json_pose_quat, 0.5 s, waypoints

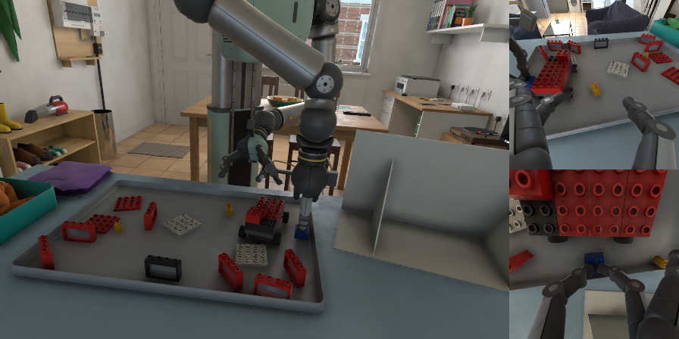R 557 -201 42, 0 0 -100, -72 70 0, 5, tips 0 -10 145, 23 102 129, 0 13 147, -23 103 129. L 343 -242 83, 58 -69 -43, -78 -62 -8, 88, tips 0 54 145, 23 -99 133, 0 -52 147, -23 -102 129. Base. Camera 984 -638 410, -76 52 -38, 54 84 6
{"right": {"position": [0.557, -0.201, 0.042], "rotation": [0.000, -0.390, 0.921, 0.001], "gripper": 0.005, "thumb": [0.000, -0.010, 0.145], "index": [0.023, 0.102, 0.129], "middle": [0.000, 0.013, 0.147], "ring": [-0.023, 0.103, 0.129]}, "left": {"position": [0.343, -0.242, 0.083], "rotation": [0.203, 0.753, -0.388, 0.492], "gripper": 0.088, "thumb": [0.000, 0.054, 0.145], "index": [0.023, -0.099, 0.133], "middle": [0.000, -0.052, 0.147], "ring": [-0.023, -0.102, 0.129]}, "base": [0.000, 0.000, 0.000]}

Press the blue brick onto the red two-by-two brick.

{"right": {"position": [0.553, -0.210, 0.062], "rotation": [-0.001, -0.386, 0.922, 0.002], "gripper": 0.000, "thumb": [0.000, -0.004, 0.142], "index": [0.023, 0.091, 0.138], "middle": [0.000, 0.001, 0.142], "ring": [-0.023, 0.091, 0.139]}, "left": {"index": [0.023, -0.102, 0.129], "middle": [0.000, -0.053, 0.147]}}
